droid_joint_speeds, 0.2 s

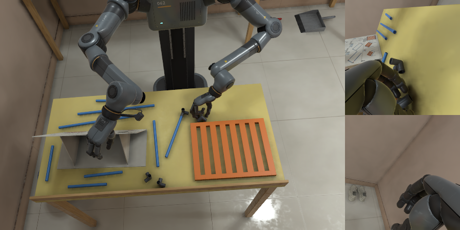R joints 75 49 -59 71 33 -86 76, 775 -316 1131, 19 -19 -96, 71 -65 27, 29, tips 17 24 123, 26 70 125, 6 69 124, -13 40 67. L joints 20 54 -52 121 52 -40 -48, 483 73 800, 47 -5 -88, 11 99 -1, 31, tips 17 -23 123, 26 -69 124, 6 -71 124, -13 -40 66. Torso joints 652. Base. Camera 1200 -51 2051, -51 -1 -86, 8 99 -6

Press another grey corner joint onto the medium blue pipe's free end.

[0.00, 0.01, 0.00, 0.02, 0.00, -0.01, 0.00, 0.70, 0.000, 0.000, 0.000, 0.000, 0.000, 0.000, 0.000, 0.000, 0.000, 0.000, 0.000, 0.000, 0.00, 0.03, 0.02, 0.05, 0.01, -0.02, 0.02, 0.71, 0.000, -0.021, 0.000, -0.001, 0.014, 0.000, 0.000, 0.011, 0.001, 0.000, 0.000, 0.000, 0.000, 0.000, 0.000, 0.00]
